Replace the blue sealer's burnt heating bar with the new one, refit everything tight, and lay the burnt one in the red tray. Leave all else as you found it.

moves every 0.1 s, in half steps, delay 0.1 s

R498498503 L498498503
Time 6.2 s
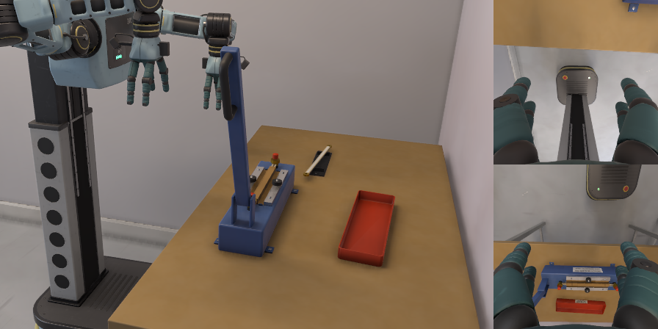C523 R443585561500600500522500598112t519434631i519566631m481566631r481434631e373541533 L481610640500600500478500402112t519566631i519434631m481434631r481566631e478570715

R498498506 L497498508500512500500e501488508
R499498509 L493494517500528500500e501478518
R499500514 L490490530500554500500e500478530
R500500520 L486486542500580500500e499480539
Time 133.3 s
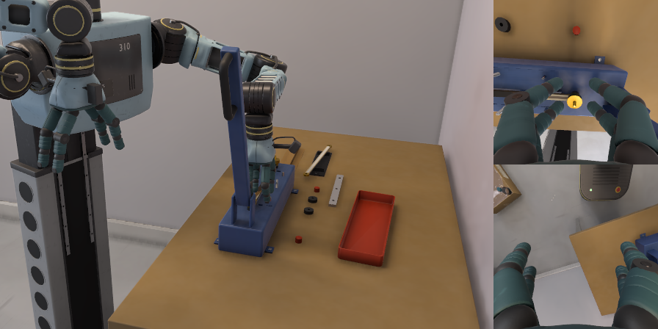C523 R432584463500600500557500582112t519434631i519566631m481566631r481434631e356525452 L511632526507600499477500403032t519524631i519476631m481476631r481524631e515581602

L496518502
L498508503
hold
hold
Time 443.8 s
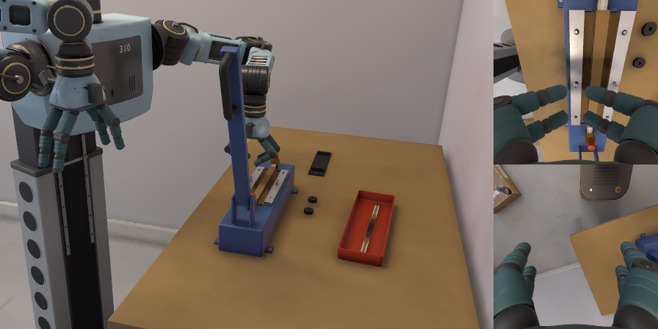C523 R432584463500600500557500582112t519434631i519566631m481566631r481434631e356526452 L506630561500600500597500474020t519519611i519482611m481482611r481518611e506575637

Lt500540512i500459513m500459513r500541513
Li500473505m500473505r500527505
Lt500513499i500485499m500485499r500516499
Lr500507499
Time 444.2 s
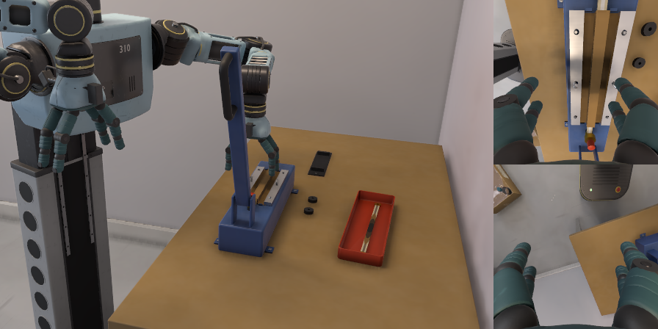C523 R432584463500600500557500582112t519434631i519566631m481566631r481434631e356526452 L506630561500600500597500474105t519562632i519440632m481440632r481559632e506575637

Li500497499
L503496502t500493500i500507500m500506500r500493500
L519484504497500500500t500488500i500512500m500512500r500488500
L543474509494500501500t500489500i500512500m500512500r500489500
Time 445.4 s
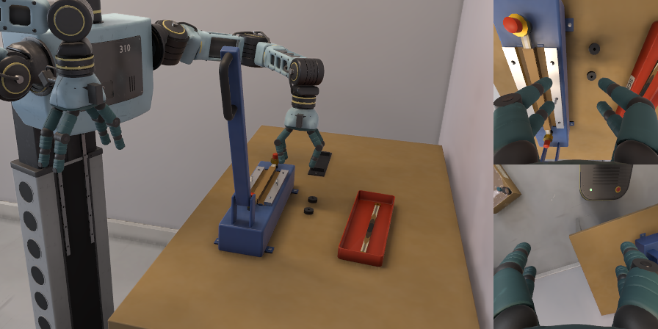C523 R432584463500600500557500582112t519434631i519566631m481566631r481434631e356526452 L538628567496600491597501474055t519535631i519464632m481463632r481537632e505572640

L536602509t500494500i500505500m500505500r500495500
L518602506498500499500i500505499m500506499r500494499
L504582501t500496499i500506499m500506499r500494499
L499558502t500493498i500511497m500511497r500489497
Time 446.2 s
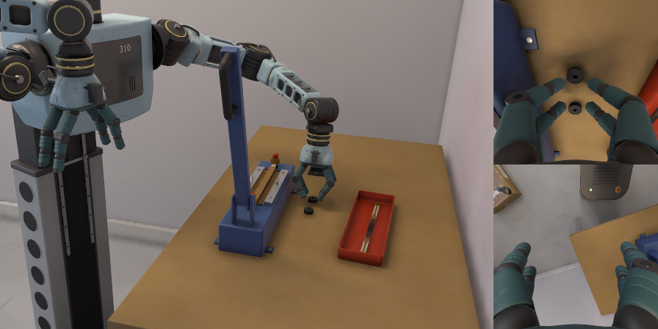C523 R432584463500600500557500582112t519434631i519566631m481566631r481434631e356526452 L547652569496599488596500474029t519523631i519478630m481478630r481523631e506580636

hold
L497500500
L497508500
L497516500
L497522500
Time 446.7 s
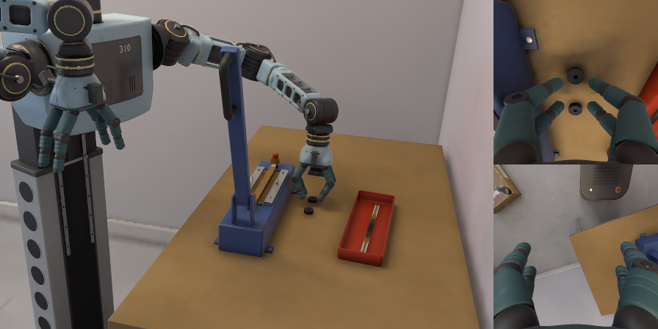C523 R432584463500600500557500582112t519434631i519566631m481566631r481434631e356526452 L547652569497599488597500474032t519524632i519476631m481476631r481524631e506580636

L499520502
L499514502
hold
hold
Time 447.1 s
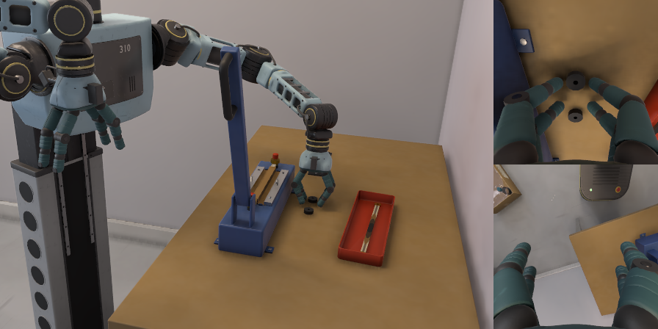C523 R432584463500600500557500582112t519434631i519566631m481566631r481434631e356526452 L547656569497599488596500474032t519524632i519476631m481476631r481524631e506581635

Lt500498499i500501500m500501500r500499500
Lt500494499i500505500m500505500r500495500
Lt500494500
Li500505500m500505500r500495500
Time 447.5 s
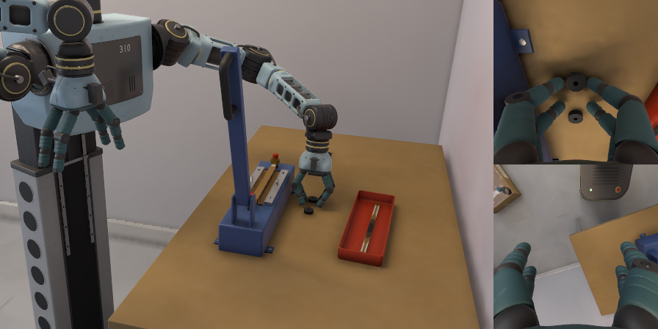C523 R432584463500600500557500582112t519434631i519566631m481566631r481434631e356526452 L547656569497599488597500474026t519520631i519478631m481478631r481522631e506581635

Lt500496500i500505500m500505500r500495500
Lt500499500i500500501m500504500r500495500
Lt500497499i500504499m500503499r500497499
Lt500494497i500509496m500507497r500493497
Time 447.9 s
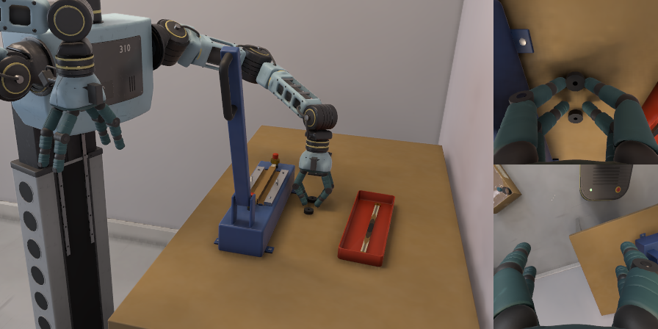C523 R432584463500600500557500582112t519434631i519566631m481566631r481434631e356526452 L547656569497599488597500474022t519518631i519480632m481484631r481516631e506581635

Lt500491497i500514495m500510496r500490496
hold
Lt500491498m500506498r500494498
Li500514495
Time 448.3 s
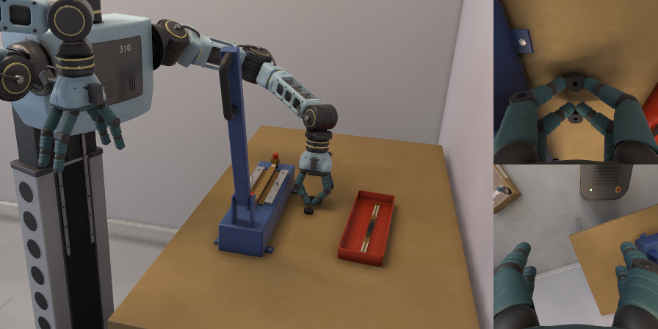C523 R432584463500600500557500582112t519434631i519566631m481566631r481434631e356526452 L547656569497599488597500474019t519517631i519482631m481492627r481508627e506581635

hold
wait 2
L497492500
L497480500
L497450500
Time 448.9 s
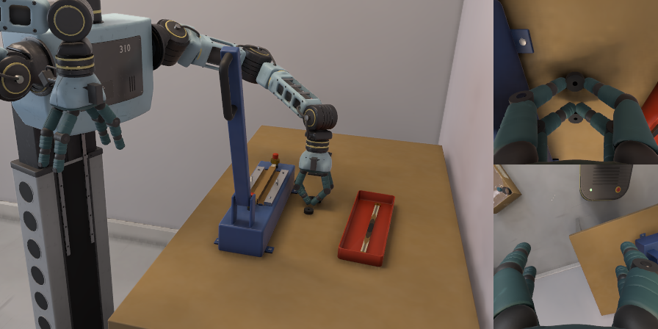C523 R432584463500600500557500582112t519434631i519566631m481566631r481434631e356526452 L547656569497599488597500474019t519516631i519482631m481493627r481507627e506581635

L499418502
L495394496500488500500
L490384493500472500500e502464511
L480392483500444500500e502464511
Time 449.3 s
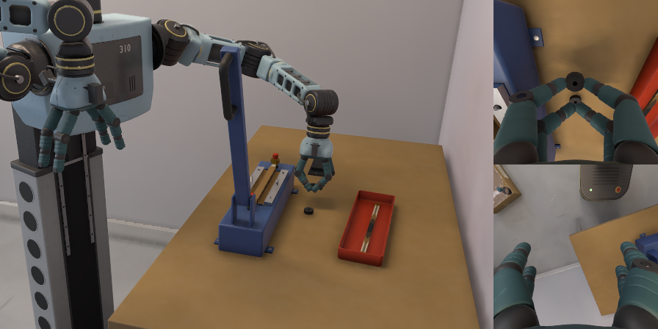C523 R432584463500600500557500582112t519434631i519566631m481566631r481434631e356526452 L547644569497599488597500475019t519516631i519482631m481493627r481507627e505577638

L471406476500414500500e503476502
L456432468499388502500e503488500
L448452462499374502500e507496490
L441474462499368502500
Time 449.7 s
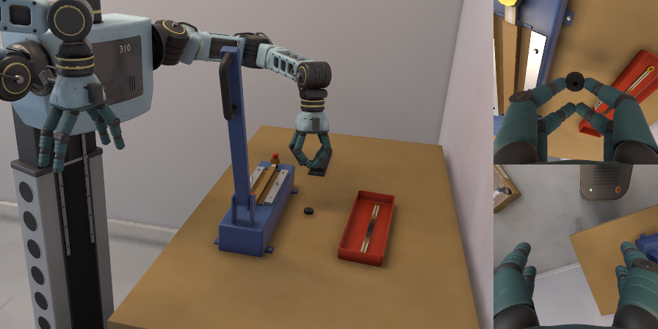C523 R432584463500600500557500582112t519434631i519566631m481566631r481434631e356526452 L543627565503599488598499520019t519516631i519482631m481493627r481507627e505572639

L436490463499368502500
L436510468499374502500
L442526475499388502500
L457534484499416502500
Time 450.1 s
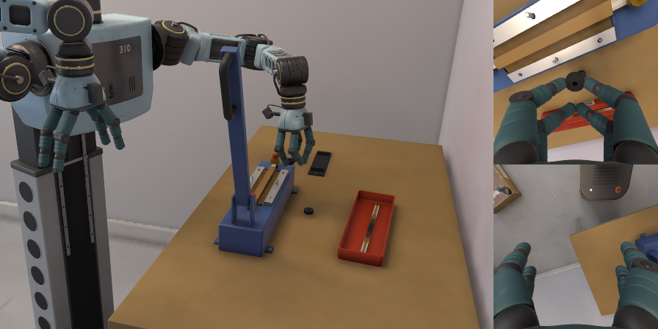C523 R432584463500600500557500582112t519434631i519566631m481566631r481434631e356526452 L533625558511599494554499584019t519516631i519482631m481493627r481507627e507574636

L474534491499448502500
L490524497499474502500
L494514501
hold
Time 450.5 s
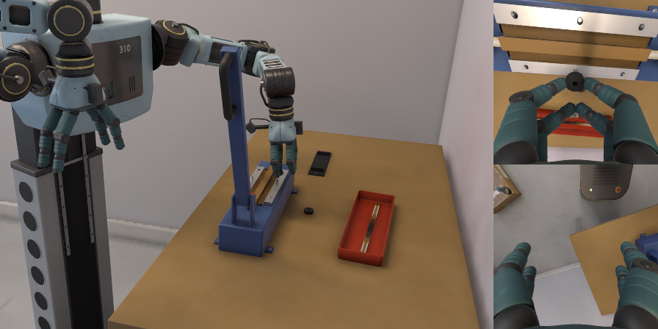C523 R432584463500600500557500582112t519434631i519566631m481566631r481434631e356526452 L527630556512599498518500598019t519516631i519482631m481493627r481507627e508577633

hold
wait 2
L500498503
hold
L500502503
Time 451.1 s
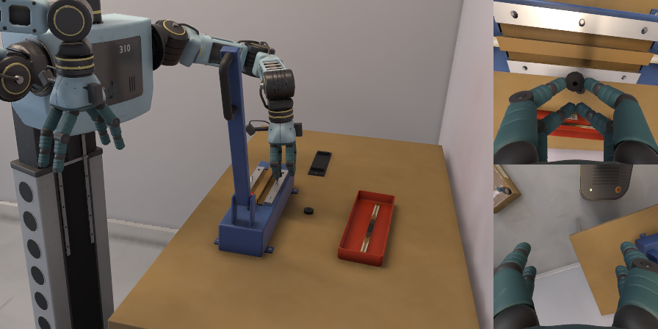C523 R432584463500600500557500582112t519434631i519566631m481566631r481434631e356526452 L527631556512599498517500599019t519516631i519482631m481493627r481507627e508577633

L499506502
L499510502
L497510500501500498500
L497510500
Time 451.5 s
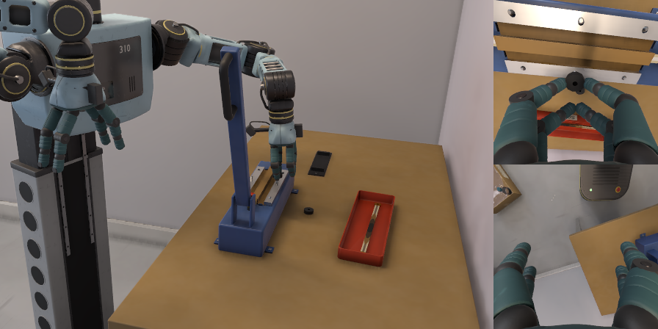C523 R432584463500600500557500582112t519434631i519566631m481566631r481434631e356526452 L527632556512599498517500599019t519516631i519482631m481493627r481507627e508578633

L497510500
L499512502
L499512502
L499510502
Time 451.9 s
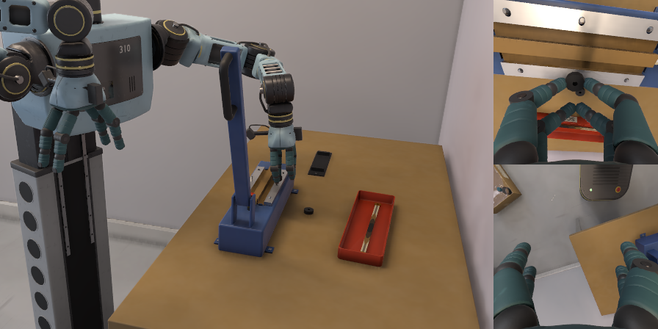C523 R432584463500600500557500582112t519434631i519566631m481566631r481434631e356526452 L527634556512599498517499599019t519516631i519482631m481493627r481507627e508578633

L499508502
hold
L499502502
hold
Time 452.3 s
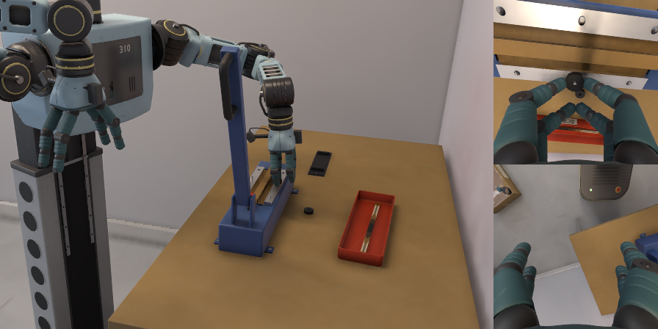C523 R432584463500600500557500582112t519434631i519566631m481566631r481434631e356526452 L527636556512599498517499599019t519516631i519481631m481493627r481507627e508579633

hold
L495500494500546500500
L492500487500594500500
L489500485500628500500
L486500485500636500500
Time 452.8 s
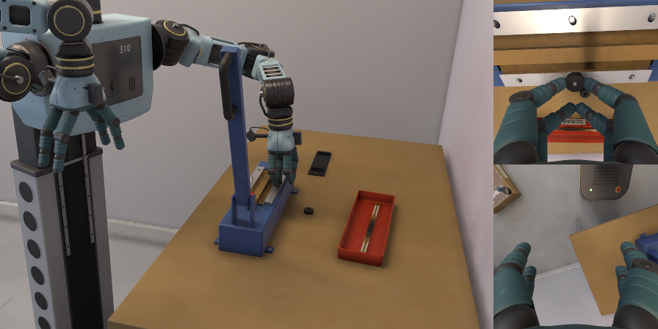C523 R432584463500600500557500582112t519434631i519566631m481566631r481434631e356526452 L527636555512599496539499592019t519516631i519482631m481493627r481507627e508579633

L481500489500636500500
L480500493500638500500e502488501
L480500497500638500500
L479500502500638500500
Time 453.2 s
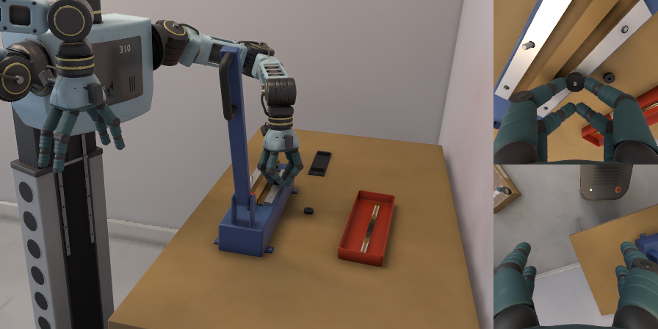C523 R432584463500600500557500582112t519434631i519566631m481566631r481434631e356526452 L524636552504599489594500534019t519517631i519482631m481493627r481507627e508578634

L478500506500638500500
L480500510500638500500
L482500514500638500500
L485498517500638500500
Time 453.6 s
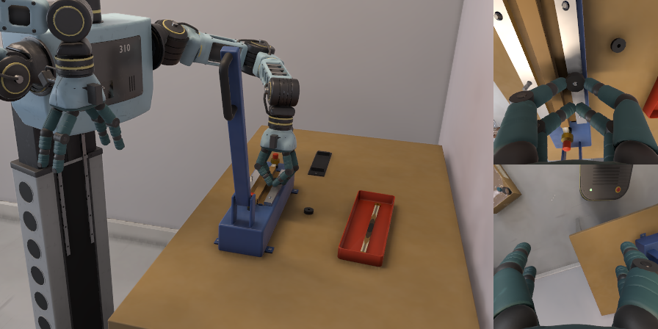C523 R432584463500600500557500582112t519434631i519566631m481566631r481434631e356526452 L520636553494599489588500452019t518517631i519482631m481493627r481507627e508577634

L489498519500638500500
L493500520500638500500
L498500523500638500500
L501500523500638500500
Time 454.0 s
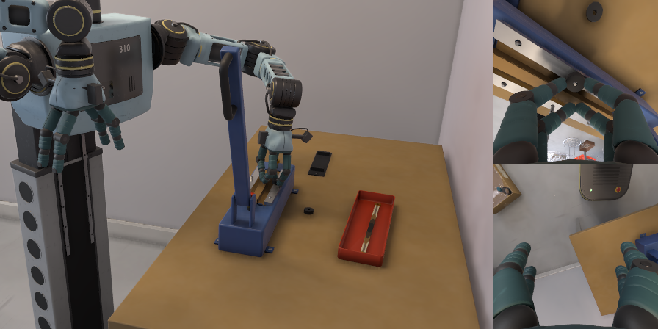C523 R432584463500600500557500582112t519434631i519566631m481566631r481434631e356526452 L518636555488599497523500403019t518517631i519482631m481493627r481507627e509577632

L506500522500636500500e508492486
L510500520500636500500
L513498517500638500500t500491496i500512496
L517498515501638498500
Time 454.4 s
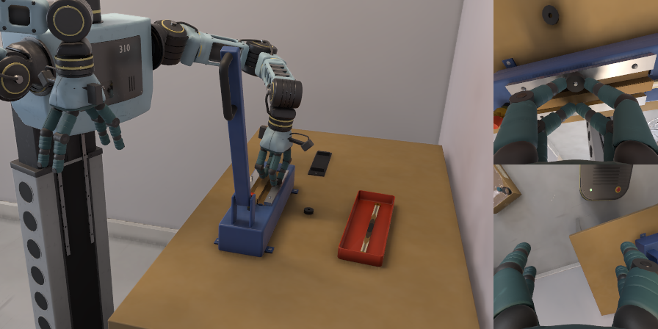C523 R432584463500600500557500582112t519434631i519566631m481566631r481434631e356526452 L519636559489599507443499417019t518517631i519482631m481493627r481507627e510576631

L519500509501638498500
L521498505500638500500
L519498501500638500500
L520498497500638500500
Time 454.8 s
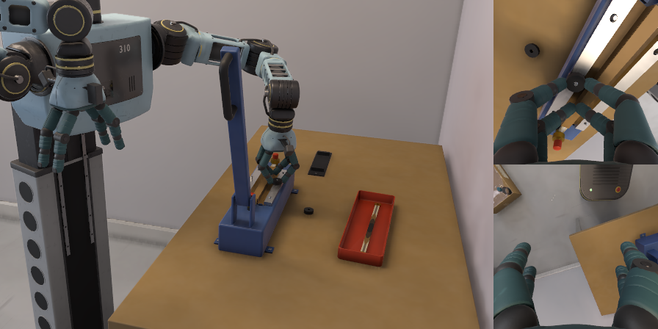C523 R432584463500600500557500583112t519434631i519566631m481566631r481434631e356526452 L522636561498599512401500487019t518517631i519482631m481493627r481507627e510575630

L518498493498638499500
L515498489498638499500
L512498487498636499500
L509498484501630498500e500488507
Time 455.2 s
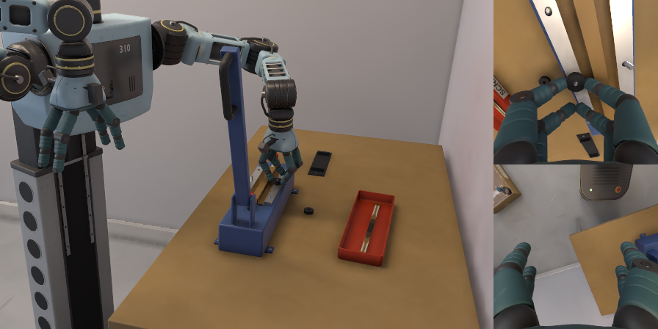C523 R432584463500600500557500583112t519434631i519566631m481566631r481434631e356526452 L525636560508599509424500565019t518517631i519482631m481493627r481507627e510574631

L505498489501590498500
L502498494500546500500
L500498497500514500500
hold
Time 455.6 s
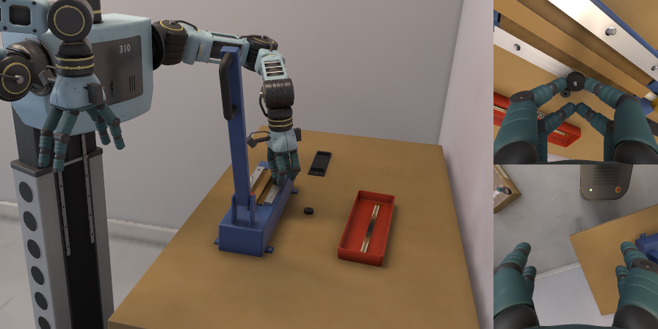C523 R432584463500600500557500582112t519434631i519566631m481566631r481434631e356526452 L527636558512599504474500597019t519517631i519482631m481493627r481507627e510573631

hold
L499494502t500493498i500509497
L499492502500492500500t500498499i500503499m500501500r500499500
L495492506500452500500t500501500i500499500m500499500r500501500
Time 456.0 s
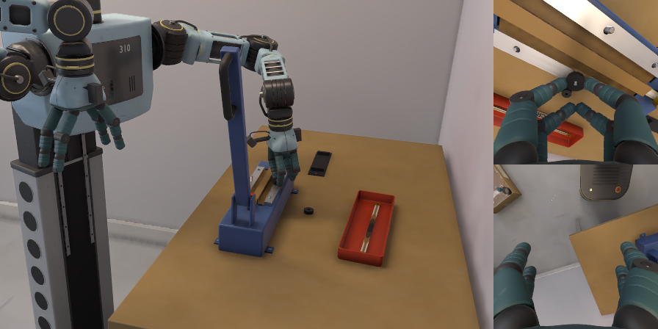C523 R432584463500600500557500582112t519434631i519566631m481566631r481434631e356526452 L527636558512599503476500597019t519517631i519482631m481493627r481507627e510573631

L492492511500408500500t500503500i500497500m500497500r500503500
L487494515499376502500t500504500i500495500m500495500r500505500
L484498515499366502500t500506500i500495500m500489502r500511502
L483500513500362500500i500497500m500488503r500512503
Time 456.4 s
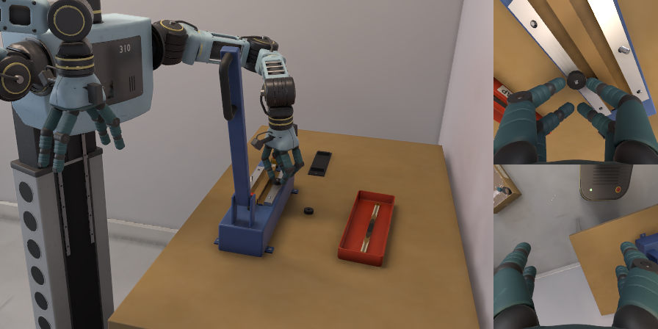C523 R432584463500600500557500582112t519434631i519566631m481566631r481434631e356526452 L526635560508599509429500571027t519521631i519478631m481490628r481511628e510573631

L481500509500362500500t500501500m500490503r500510503
L479500505500362500500m500493502r500507502
L479498502500362500500t500499500e501502496
L480500497500362500500
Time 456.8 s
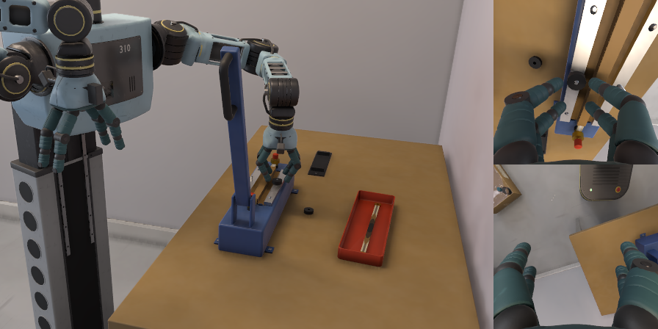C523 R432584463500600500557500582112t519434631i519566631m481566631r481434631e356526452 L523635561500599512400500505032t519524631i519476631m481479631r481521631e510575630

L480498493500362500500
L483500490500362500500m500499500
L485498487500362500500
L489500485500362500500
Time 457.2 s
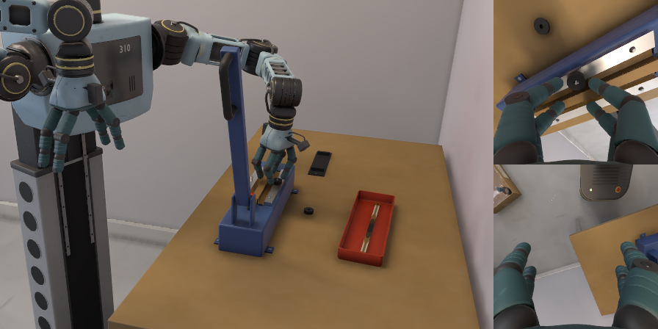C523 R432584463500600500557500582112t519434631i519566631m481566631r481434631e356526452 L519635560490599508437500422031t519524631i519476631m481477631r481523631e510575630

L493500482500362500500
L499500482500362500500
L501498481500362500500e497498508
L506498482500362500500e497492510
